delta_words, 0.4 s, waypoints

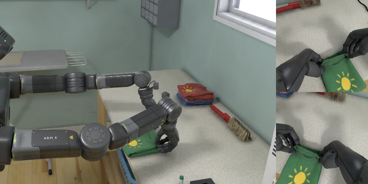R 108 736 1167, -55 79 27, 83 50 24, 0, tips 15 40 124, 21 57 126, 4 55 125, -13 55 122, -29 56 110. L 71 736 1272, -32 78 -53, -83 -50 -24, 1, tips 15 -40 124, 21 -55 126, 4 -56 125, -13 -55 122, -29 -56 110. Base. Camera 1638, 1 40 92, 100 -3 0

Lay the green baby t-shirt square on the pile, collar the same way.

R right 2 up 2 open 25t500486500i500510499m500512499r501512499l501512499 L right 2 up 2 open 24t501513500i500488499m500490500r500488499l501488499 B500500500
